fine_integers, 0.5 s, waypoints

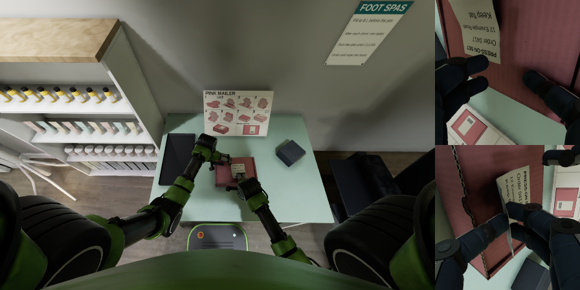R 395 -118 115, 73 4 -68, 68 3 73, 0, tips 0 -6 144, 12 5 146, -12 6 146. L 483 -42 102, -2 -64 -77, 4 77 -64, 33, tips 0 23 144, 12 -26 146, -12 -26 146. Base. Head 0 60. Camera 94 1 976, 50 0 -87, 0 -100 0
39485,-11798,11457,17014,17796,7822,0,0,-550,14390,1152,489,14637,-1151,588,14557,48314,-4164,10238,-668,-29464,10680,3260,0,2343,14435,1152,-2637,14646,-1151,-2617,14610,0,0,0,13,10474

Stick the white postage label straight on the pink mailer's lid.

38594,-11863,12220,17037,17817,7799,0,0,2241,12563,1152,-1977,13181,-1152,-1750,13215,48081,-4328,8981,-634,-29355,10736,6257,0,5340,14733,1151,-2646,14640,-1151,-2626,14604,8,-20,-6,15,10474
